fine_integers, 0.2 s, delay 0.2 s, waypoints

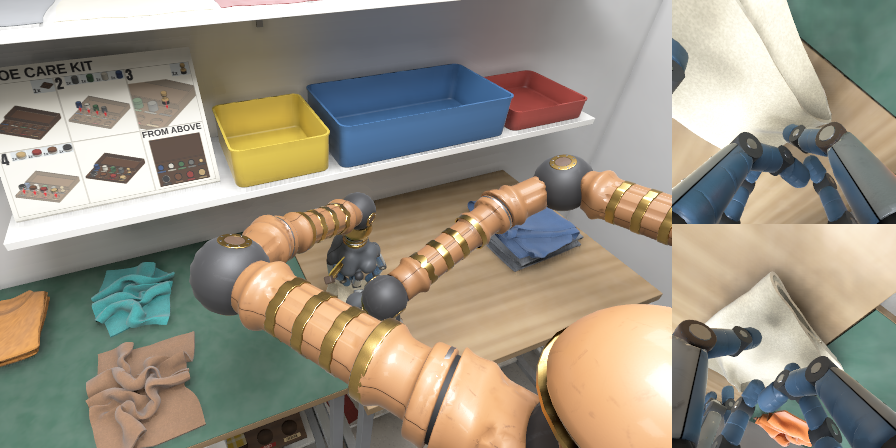R 594 226 65, 41 -5 -91, 19 98 4, 40, tips 0 -47 179, -21 0 142, 0 13 179, -48 0 179. L 759 182 66, 18 -6 -98, 16 99 -3, 39, tips 0 12 179, -21 0 142, 0 -47 179, -48 0 179. Base. Camera 25 507 920, 72 -27 -64, -35 -94 1
59391,22583,6533,2734,27006,-92,4022,0,-4707,17905,-2076,-2,14162,2,1275,17928,-4763,3,17904,75852,18201,6579,2264,29465,-635,3939,0,1192,17918,-2061,-2,14201,5,-4707,17888,-4752,12,17878,0,0,0

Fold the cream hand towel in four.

58548,19852,6413,3384,26882,92,4039,0,-4701,17907,-2034,1,14229,2,1340,17912,-4750,3,17907,74657,15603,6398,2604,29484,193,3915,0,1189,17920,-2060,0,14212,5,-4651,17903,-4835,10,17889,19,1,2
